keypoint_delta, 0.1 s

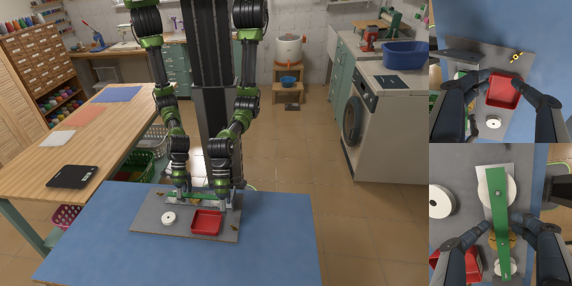R -215 801 757, 1 100 5, 19 -5 98, 36, tips 0 -27 146, 12 26 147, -12 26 146. L -43 746 630, 0 100 4, -9 4 -100, 36, tips 0 27 145, 12 -26 147, -12 -26 147. Base. Camera 1710, -6 58 81, 99 11 0

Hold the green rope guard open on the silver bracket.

R500500501500501495502501504t500500500i500500500m500500500 L500500500500500505500500496t500500500i500500500m500500500 B500500500
